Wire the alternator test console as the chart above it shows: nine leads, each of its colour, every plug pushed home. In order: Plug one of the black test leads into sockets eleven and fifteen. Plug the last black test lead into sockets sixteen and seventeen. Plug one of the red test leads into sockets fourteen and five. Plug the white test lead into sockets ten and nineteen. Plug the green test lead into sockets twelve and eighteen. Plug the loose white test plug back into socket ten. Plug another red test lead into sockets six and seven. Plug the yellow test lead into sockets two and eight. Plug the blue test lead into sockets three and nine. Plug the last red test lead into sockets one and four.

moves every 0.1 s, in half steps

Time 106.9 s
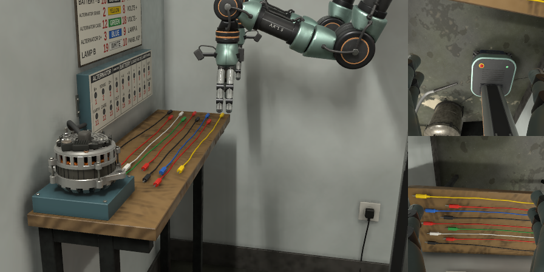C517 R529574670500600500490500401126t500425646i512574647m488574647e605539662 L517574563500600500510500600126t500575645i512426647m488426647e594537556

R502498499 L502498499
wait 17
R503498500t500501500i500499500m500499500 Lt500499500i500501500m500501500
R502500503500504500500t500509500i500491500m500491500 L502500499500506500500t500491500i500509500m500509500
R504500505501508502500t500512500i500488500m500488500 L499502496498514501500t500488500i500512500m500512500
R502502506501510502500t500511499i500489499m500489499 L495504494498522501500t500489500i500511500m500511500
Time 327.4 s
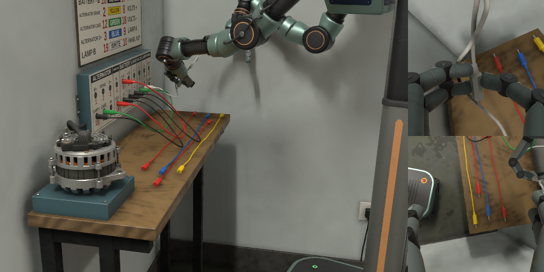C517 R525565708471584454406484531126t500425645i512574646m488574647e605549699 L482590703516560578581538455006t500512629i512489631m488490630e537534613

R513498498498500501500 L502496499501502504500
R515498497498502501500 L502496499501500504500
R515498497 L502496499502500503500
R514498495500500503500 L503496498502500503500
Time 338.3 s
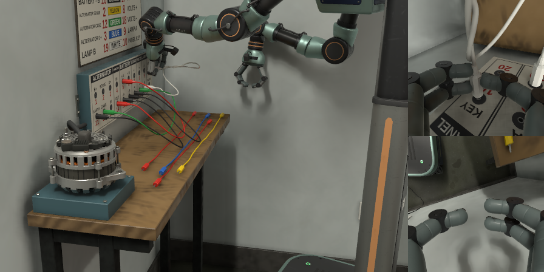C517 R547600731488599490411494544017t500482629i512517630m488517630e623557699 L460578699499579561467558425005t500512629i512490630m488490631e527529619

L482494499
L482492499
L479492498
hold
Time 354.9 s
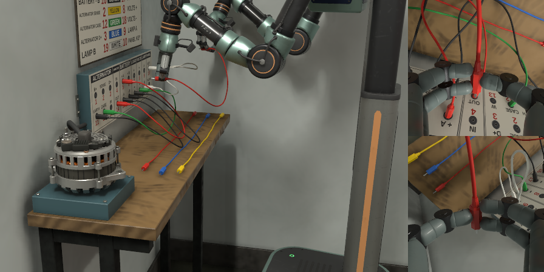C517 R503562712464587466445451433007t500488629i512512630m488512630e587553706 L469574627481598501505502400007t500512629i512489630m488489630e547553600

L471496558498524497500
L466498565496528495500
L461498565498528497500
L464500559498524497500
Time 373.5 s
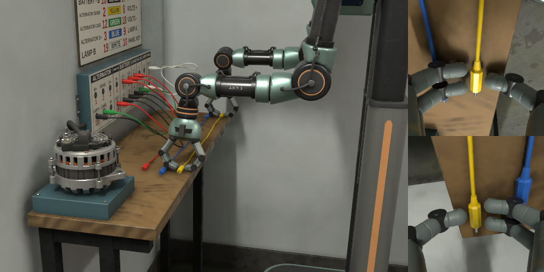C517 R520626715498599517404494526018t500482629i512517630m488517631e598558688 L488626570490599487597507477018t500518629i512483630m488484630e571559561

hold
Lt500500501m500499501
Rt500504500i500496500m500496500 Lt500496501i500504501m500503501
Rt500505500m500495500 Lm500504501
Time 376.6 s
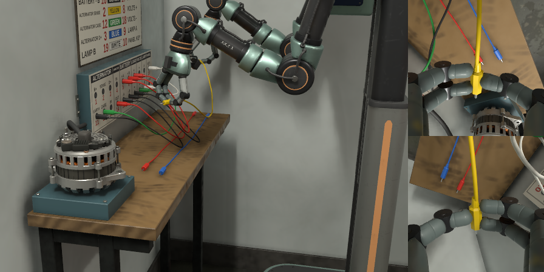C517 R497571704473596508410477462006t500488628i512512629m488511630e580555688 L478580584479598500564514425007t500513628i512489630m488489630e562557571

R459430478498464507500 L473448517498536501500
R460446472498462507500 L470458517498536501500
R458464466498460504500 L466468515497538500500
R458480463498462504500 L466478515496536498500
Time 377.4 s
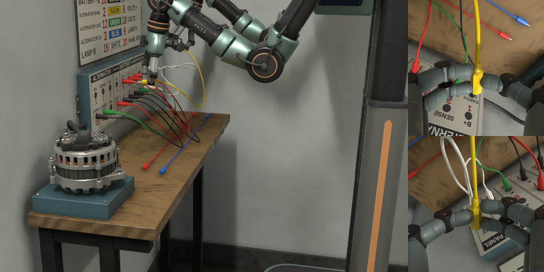C517 R480560691468594488442470424006t500488628i512512629m488511630e563548683 L465570590482598505521509403007t500513628i512489630m488489630e543549574

R458536446496462501500 L457510512493536498500
R459538448496462501500 L458510511493534498500
R461542447494462499500 L458508511493536500500
R461540449494464499500 L458510513493534500500
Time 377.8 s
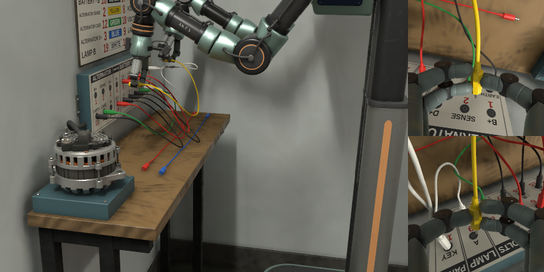C517 R470569678475594475468468411006t500488628i512512629m488511630e557544678 L454572593485599504491503400007t500513628i512489630m488489630e535545575

R459536461497472500500 L455514513494526499500
R454534471498480501500 L452520513497518500500
R456528487498490501500 L459520508
R462520495 L466518508
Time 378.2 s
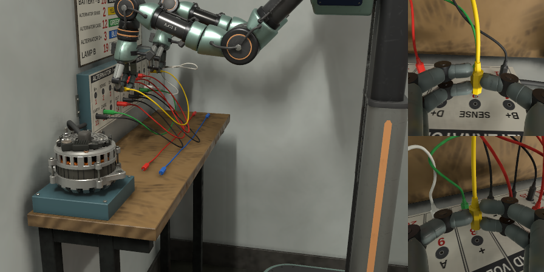C517 R460577671480593470482466408006t500488628i512512629m488511630e549538677 L444577595487599503477500403007t500513628i512489630m488489630e528538575

R478508501 L481510504
Ri500486492m500487493
hold
hold
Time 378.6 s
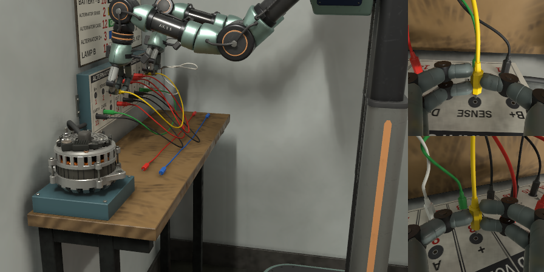C517 R457578671480593469482466408006t500488628i512512629m488511630e547536677 L441578596486599504478500403007t500513628i512489630m488489630e526537576

hold
hold
R497498502501502502500 L495498504498502501500
R492496506502502503500 L492498506500502503500
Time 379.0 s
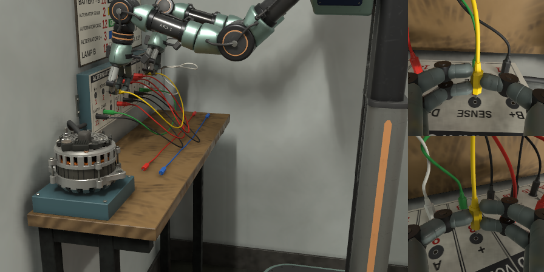C517 R457578672479593470482466408006t500488628i512511629m488511630e547536677 L441578596486599503477500403007t500513628i512489630m488489630e526537576

R491498504 L489500505
R491502501 L491502501
R491502501 L491500501
R494498502 L493498500
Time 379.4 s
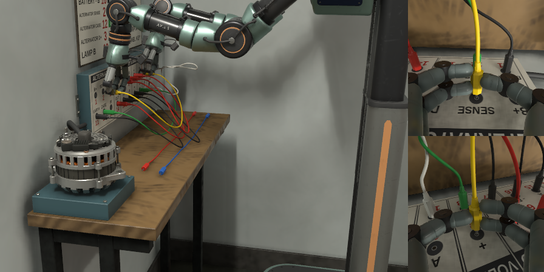C517 R455579672478593471482466408006t500488628i512512629m488511630e546535678 L439579597485599503477500403007t500513628i512489630m488490630e524535576

R494496502 L494498502i500514492m500513493
Rt500513492i500487493m500488495 L497498502498500501500
Rt500514491i500487492m500487494
Rt500515491i500486492
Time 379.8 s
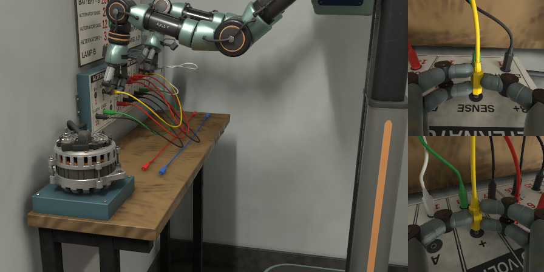C517 R454579672478593471482467408006t500488628i512512630m488511630e545534678 L438579597484599503477499403007t500513628i512489630m488490630e524534576

R498498501 L498498501
R490498503 L492498503
R481498504499500498500 L485496506500502497500
R476498505 L476496508
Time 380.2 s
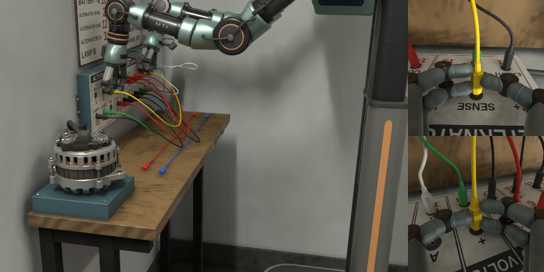C517 R453578673478593471482466408006t500488628i512512630m488511630e543532679 L438579597485599503477499403007t500513628i512489630m488490630e522533576

R475498506 L473498507
R473500507 L473498507
R475500506 L476498508
R484500505t500515490i500487493m500486492 L485498506
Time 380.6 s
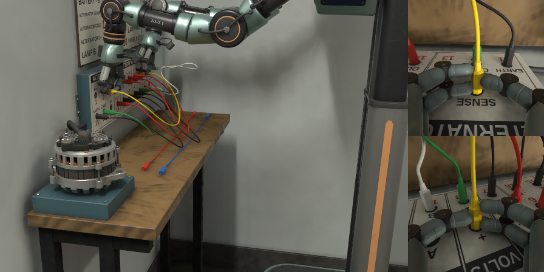C517 R451578673479593470481466408006t500488628i512511630m488511630e541529680 L436578597486599503477500403007t500513628i512489630m488490630e519529577

R490500503 L491498504
R496500501 L497498502
R500500500 L501498502
R504500499 L504498502
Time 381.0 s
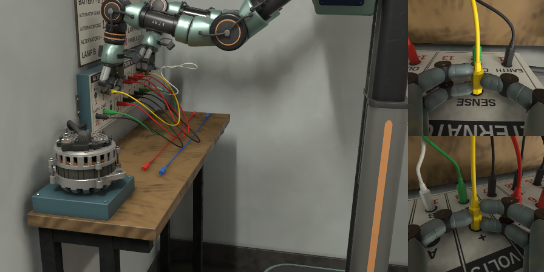C517 R451578673478593470482466408006t500488628i512511630m488511630e542531679 L436578597486599503476500403007t500513628i512489630m488490630e520531576

R504500499 L506498501
R504500499
hold
hold
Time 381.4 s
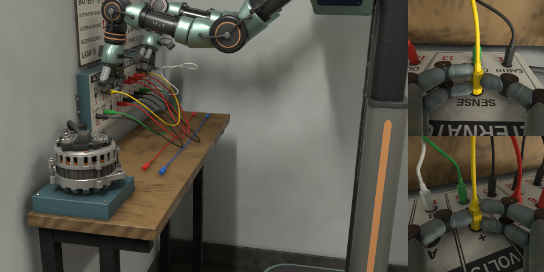C517 R451578673478593470482466408006t500488628i512511630m488511630e543532679 L436578597486599503476500403007t500513628i512489630m488490630e521532576

Rt500509495i500492496m500492496 Lt500491495i500508496m500508496
Rt500501500i500499500m500499500 Lt500499500i500501500m500501500
Rt500499500i500501500m500501500 L504500502t500501500i500499500m500499500
Rt500498500i500502500m500502500 Lt500502500i500498500m500497500
Rt500497500i500503500m500503500 Lt500503499i500497499m500496500
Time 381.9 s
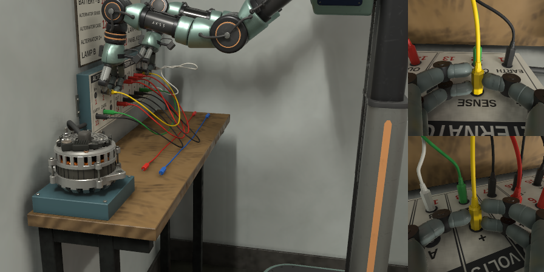C517 R452578673478593470482466408010t500486629i512513630m488513631e543532679 L436578598486599503476500403011t500515629i512487631m488489630e521532577

R502500499t500497500m500503500 Li500497499
Lt500502500
Ri500501500m500502500 Lt500502500
Ri500501500 Lt500501500m500499500
Rt500499501i500501500 Lt500499500m500498500
Ri500501500 Lt500499501i500499501
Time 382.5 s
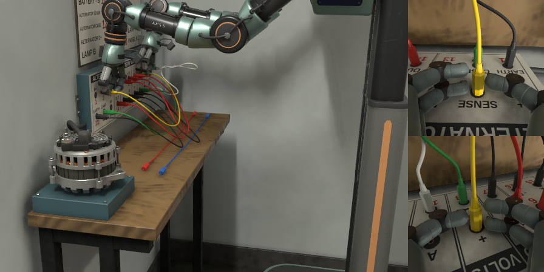C517 R452579673479593470481466408017t500482629i512516631m488516631e543532679 L436579598486599503476500403017t500518628i512484630m488484630e521532577

Lt500500501
Lm500499500
R501498502 L500496500
R508492501 L508490497
R524480502 L522478494
R542470507501504502500 L541474488498496501500
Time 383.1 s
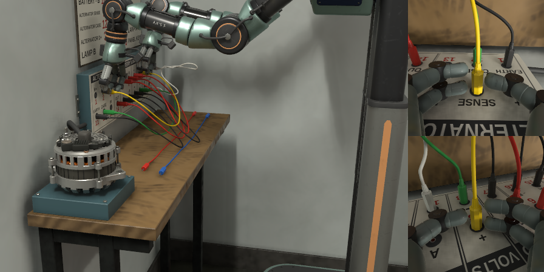C517 R453577673479593470481466408018t500482630i512517631m488517631e544533679 L437577597486599503476500403018t500518629i512484630m488483630e523533576

R551464519502514499500 L550474481498488501500
R552464537502522496500 L551484475500476500500
R539464551502530493500 L542494469501468502500
R528466559502536493500 L534502468501464502500
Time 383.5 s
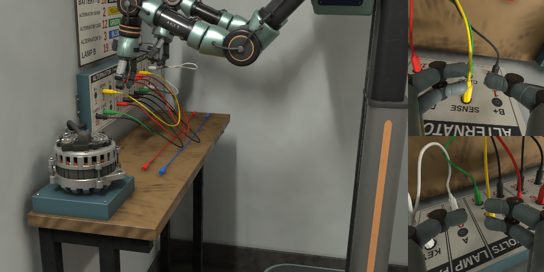C517 R463570680476594475467468411018t500482630i512517631m488517631e551540681 L447574592484599501491500400018t500518629i512484630m488483630e530541575

R526466563502538493500 L531504468503462500500
R528468562502538493500 L534502468503462500500
R531470559502538493500 L535502467501462502500
R534476557502538493500 L535504467501460502500
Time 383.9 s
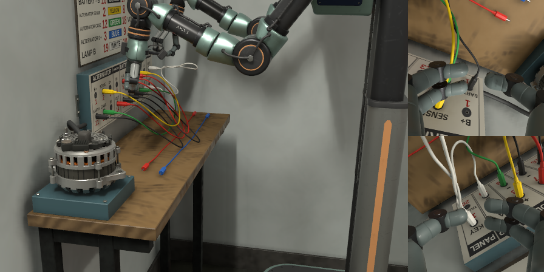C517 R468564693475595484442472423018t500482630i512517631m488517631e554541688 L454575585483599498519501402018t500518629i512484630m488483630e536546571

R535486551502536493500 L532508469501462502500
R534496547502536493500 L530514470500462500500
R535506541502536493500 L529520472500462500500
R540520538505538494500 L529524472501462502500
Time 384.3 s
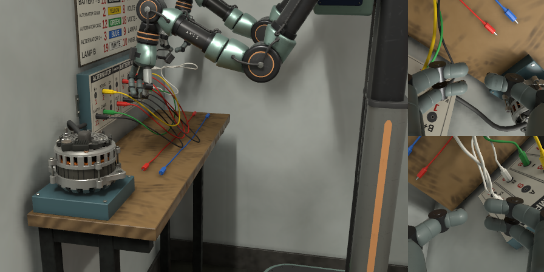C517 R475563704476597492423476441018t500482630i512517631m488517631e558543693 L460578579484598494546502411018t500518629i512484630m488483630e542550567

R542534531505538494500 L530528473501462502500
R546548523505538494500 L528532474503462500500
R549562516505538494500 L527538476503462500500
R550572511504536492500 L525542477501462502500
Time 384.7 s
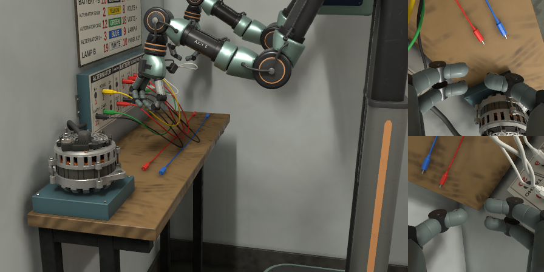C517 R483571709479598501410481461018t500482630i512517631m488517631e567548694 L465584574485598491566504425018t500518629i512484630m488483630e548553563

R549578509504536492500 L526548478501462502500
R553582508505538494500 L525552480501462502500
R553582508505538494500 L525554480503462500500
R553582508505538494500 L523556481503462500500
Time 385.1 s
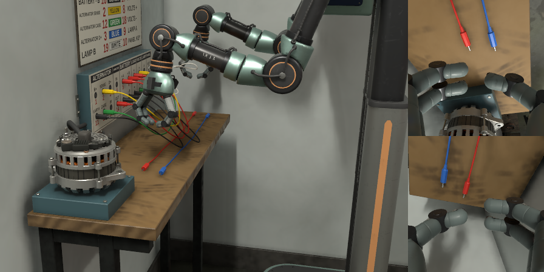C517 R495590712486599510401487489018t500482630i512517631m488517631e578554690 L470596569487598488586505449018t500518629i512484630m488483630e554555560

R550582508505538494500 L523558481501462502500
R549576506504534495500 L521554482501464502500
R542564507504530495500 L521546485501470502500
R535552507504524495500 L516538488501474502500
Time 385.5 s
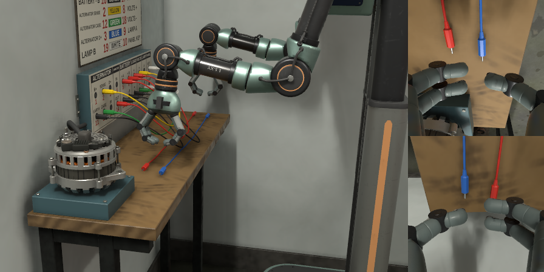C517 R505606714494599515401492514018t500482630i512517631m488517631e586556688 L475607566490599486596506472018t500518629i512484630m488483630e558557558

R522536504502516496500 L513526491501482502500
R513518501502508499500 L506512495501490502500
R507506500 L503504498
hold
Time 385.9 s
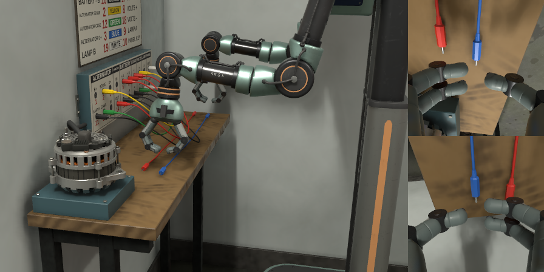C517 R508611714497599517403493522018t500482630i512517631m488517631e588557687 L476611565490599486598507481018t500518629i512484630m488483630e560557557

hold
hold
R498518497 L501518504
R495538494 L500540510
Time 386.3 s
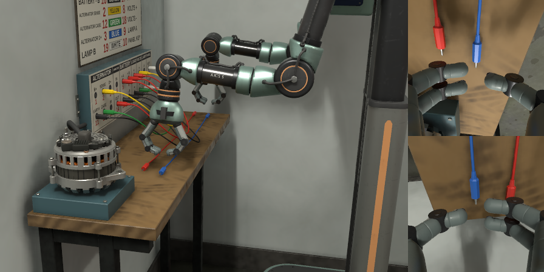C517 R507614714497599517403493522018t500482630i512517631m488517631e587557687 L476614565490599486598507481018t500518629i512484631m488483630e560557557

R495548489498500501500 L499550513502500499500
R494542492498498501500 L498542511
R498534494 L500534507
R500526497 L502526503501502502500
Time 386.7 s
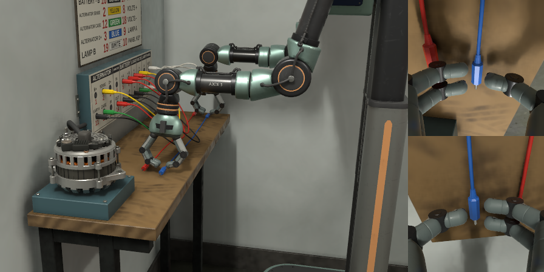C517 R506623712496599516402493521018t500482630i512517631m488517631e586557685 L475623567491599487598506481018t500518629i512484631m488483630e559557560

R502522499 L503522500
R502518499 L503520498
R502510499 L502512499
hold
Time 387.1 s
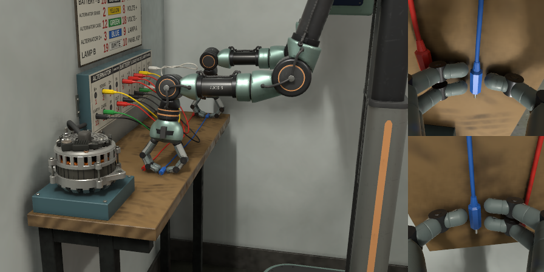C517 R506626712496599516402493521017t500482629i512517630m488517631e585557685 L476626567490599487598507480018t500518629i512484630m488483630e559557560

hold
Rt500504500i500496500m500496500 Lt500496501i500504501m500504500
Rt500505500i500495500m500495500 Lt500495501m500505500
Rm500495500 Li500505500
Rt500501501i500496501m500495500 Lt500497500i500505500m500505500
